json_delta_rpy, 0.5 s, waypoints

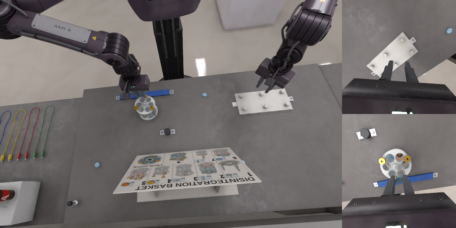R 343 -177 135, 0 1 -100, -17 -99 -1, 20. L 420 337 157, 0 0 -100, -77 -64 0, 30. Base. Camera 746 -42 790, -40 -2 -92, 14 99 -9

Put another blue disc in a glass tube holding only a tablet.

{"right": {"position": {"x": 1.6, "y": -7.0, "z": -7.2}, "rotation": {"roll": -0.4, "pitch": 0.1, "yaw": 0.0}, "grip": 0.15}, "left": {"position": {"x": 0.8, "y": 0.7, "z": -0.7}}, "base": {"forward": 0.1, "left": -0.1, "turn_left": 0.0}}
